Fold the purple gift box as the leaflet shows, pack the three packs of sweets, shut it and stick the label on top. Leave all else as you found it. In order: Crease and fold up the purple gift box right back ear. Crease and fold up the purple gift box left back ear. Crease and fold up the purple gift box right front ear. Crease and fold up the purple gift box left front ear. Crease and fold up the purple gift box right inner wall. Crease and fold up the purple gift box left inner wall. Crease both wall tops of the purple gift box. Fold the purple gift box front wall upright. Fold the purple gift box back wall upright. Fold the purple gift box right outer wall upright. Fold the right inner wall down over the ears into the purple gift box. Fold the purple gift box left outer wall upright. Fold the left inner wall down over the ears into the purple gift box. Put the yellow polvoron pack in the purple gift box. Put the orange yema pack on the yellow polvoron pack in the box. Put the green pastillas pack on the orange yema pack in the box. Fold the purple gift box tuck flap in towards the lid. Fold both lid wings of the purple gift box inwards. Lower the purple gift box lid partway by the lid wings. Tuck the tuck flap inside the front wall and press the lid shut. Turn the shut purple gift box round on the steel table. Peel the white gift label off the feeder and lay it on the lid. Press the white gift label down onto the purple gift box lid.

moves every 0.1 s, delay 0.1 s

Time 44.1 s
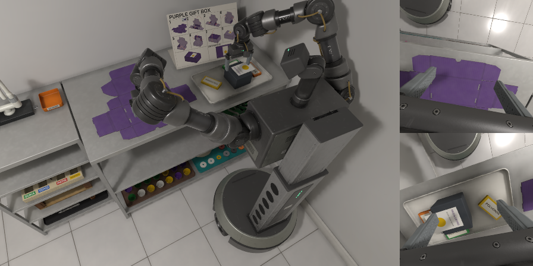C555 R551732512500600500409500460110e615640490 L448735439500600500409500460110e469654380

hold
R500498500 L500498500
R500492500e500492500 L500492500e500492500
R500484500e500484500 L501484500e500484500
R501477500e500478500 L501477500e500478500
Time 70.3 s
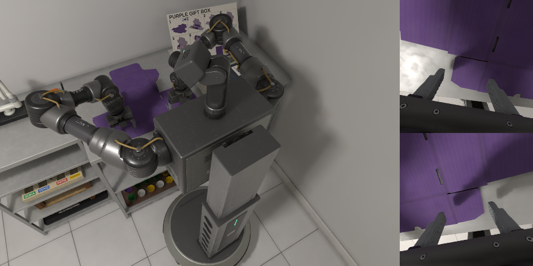C555 R478770472493600497588507548080e527678509 L416770438506600504588493548080e372681395

hold
L500500501
hold
R500505500 L502505501500500501500
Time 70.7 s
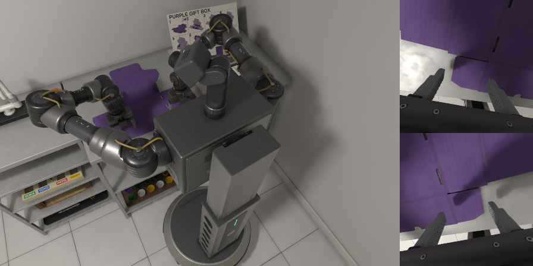C555 R478770472494600497588507548080e527678509 L416770438506600503588493548080e372681395

R500514500500499500500 L504513502499500503500
R499519500 L505518503498500503500e508507516
R498517500 L505516503498500503500
R497511499 L504512502
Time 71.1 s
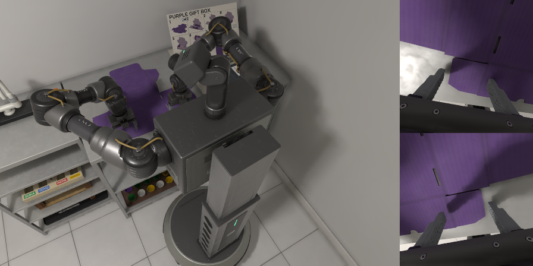C555 R478774472494600497587507548080e526682509 L417775439503600502588496548080e374683399

R495505497 L503508501
R494505496 L502507501
R493504496
R493502496500501499500
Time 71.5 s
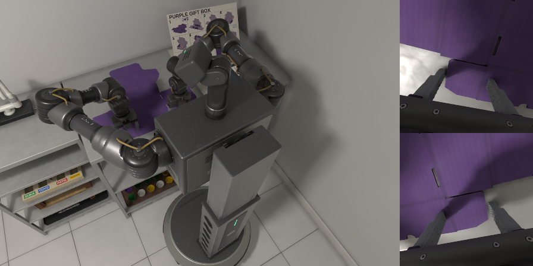C555 R478776472496600498587504549081e523683508 L418776440502600502588497548079e375684401

R493500497503501494500e477491487 L501507500499500501500
R494493497e481484488
R492486497498500503500e503485500 L500507500
R490479495493500511500
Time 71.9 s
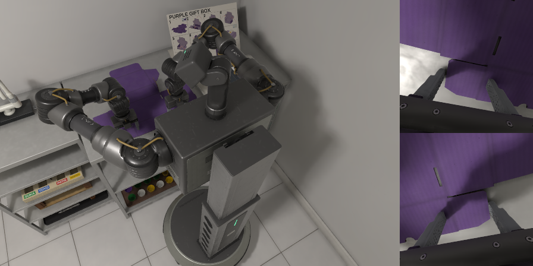C555 R477775471503600502587496548081e517679504 L419777440502600502588497548079e375684401

R487475494491500516500 L501507501
R482474492491500517500
R477475489491500518500
R473481487491500518483
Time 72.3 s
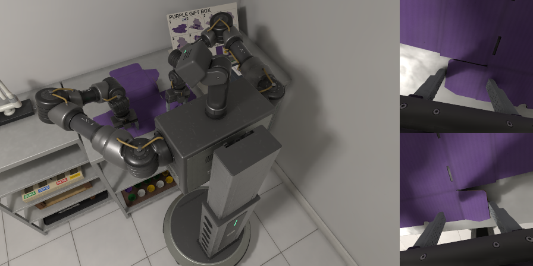C555 R474766470488599493587514548082e527675509 L418776440502600502588497548078e375684401

R472489487491500517500
R472501487491500516468
R473512487491500516500
R477525490492500513472
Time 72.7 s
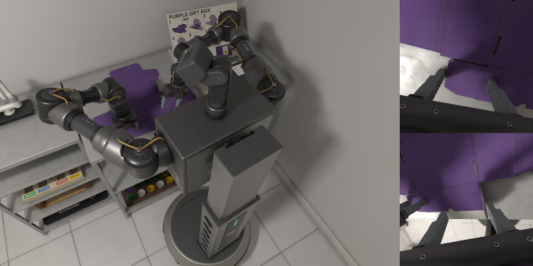C555 R466757465469594484582535545064e534676512 L418776440502600502588498548079e375684401

R485532493494500510500
R488524495 L501507501
R492520496
R493518497 L502506501500500500500
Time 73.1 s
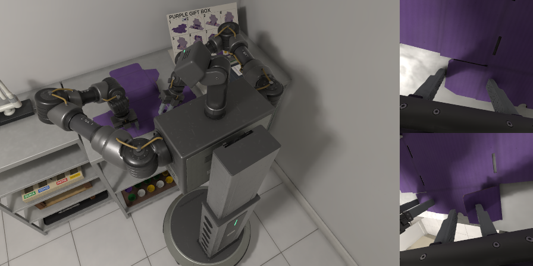C555 R459767462458587476577549542036e536691514 L418777440503600502588497548079e375684401

R496515499499500501500 L503503502501500498500
R498510500e499506499 L504502503502500497500
L504502503502500497500
R498506500 L504501502499500501500
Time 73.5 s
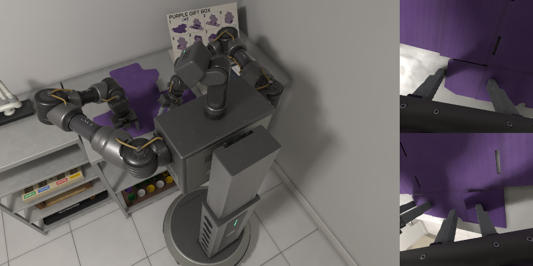C555 R458772461456587476576550542035e536695513 L419776440504600503588496548081e375684400

L503500502496500507500e516491523
L502493503
L504485504501500497500
L507478505506500489500e484488475
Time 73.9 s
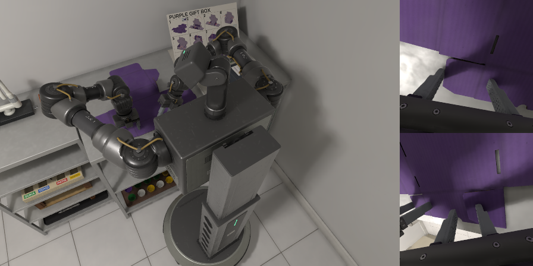C555 R458772461457587476576550542035e535694513 L420775440497600499588503548081e379681406

L509475506508500485500
L514475508508501483500
R498506500 L520476511509501483500
L523481513509500483484
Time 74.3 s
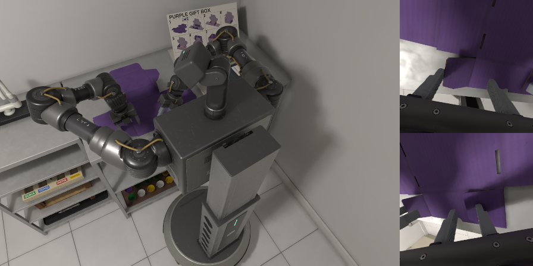C555 R458772461457587476576549542035e535694513 L422766441513599507586485548081e373678395

L525489514509500484500
L525500514508501484469
R498506500 L525512514507501484500
L520523512506500486481
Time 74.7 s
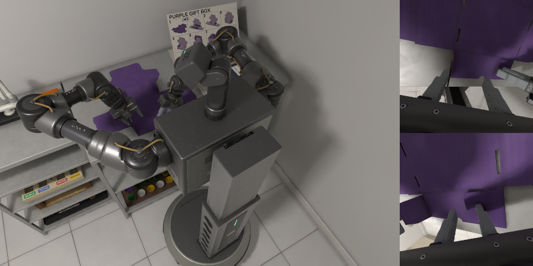C555 R458772461457587477576549542035e535694513 L430757446531593518582464545055e369679388

L512532507504500491500
L510526507504500494500
L509521505
L507518504e502510504
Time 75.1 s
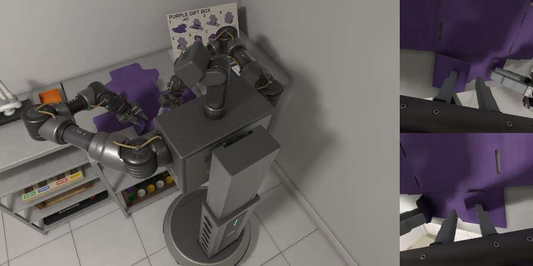C555 R458772461457587476576549542035e535694513 L437767449543587523577451542036e369690388

L503515502e502507504
L501510501
L500506501
hold
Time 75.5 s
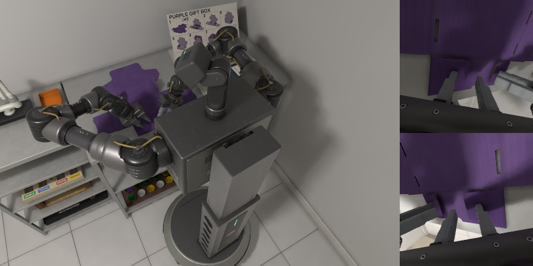C555 R458772461457587476576550542035e535694513 L438772450543587525576450541036e369694389

hold
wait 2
R500497501 L498496500
R502487502500500500503 L495486498499500499503
R508479505501500499500 L490478496499500501500
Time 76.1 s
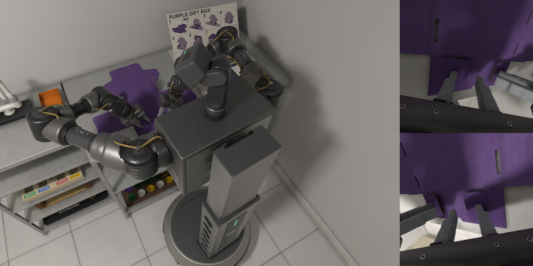C555 R458771461457587476576550542035e535694513 L438771450543587524576451541036e369693389

R513475506502500497506 L488475493499500503505
R515477507502500495500 L487478492498500505500
R514479507503500494508 L486480493497500506508
R511476507503500493500 L488476494496500506500
